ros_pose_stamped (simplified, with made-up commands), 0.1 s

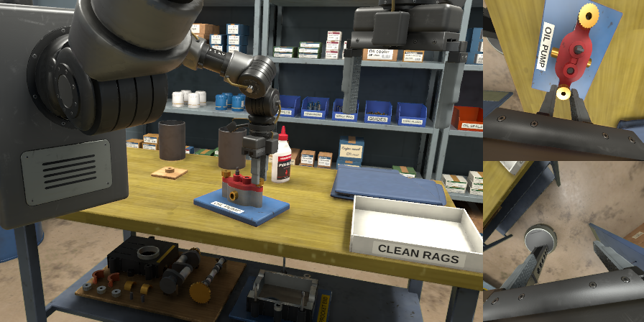R 329 -481 1348, 0 0 -100, 0 -100 0, 110. L 619 -3 1073, 0 0 -100, 99 17 0, 25. Camera -160 -701 1422, 68 67 -28, 71 -71 3
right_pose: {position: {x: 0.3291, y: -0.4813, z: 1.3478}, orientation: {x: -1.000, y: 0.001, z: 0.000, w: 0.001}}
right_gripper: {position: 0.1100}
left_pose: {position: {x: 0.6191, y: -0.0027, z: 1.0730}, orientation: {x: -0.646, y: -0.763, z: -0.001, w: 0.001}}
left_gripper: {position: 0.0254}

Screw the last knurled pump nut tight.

right_pose: {position: {x: 0.3290, y: -0.4812, z: 1.3475}, orientation: {x: -1.000, y: 0.000, z: 0.000, w: 0.001}}
left_pose: {position: {x: 0.6193, y: -0.0030, z: 1.0739}, orientation: {x: -0.814, y: -0.581, z: -0.001, w: 0.001}}
left_gripper: {position: 0.0000}
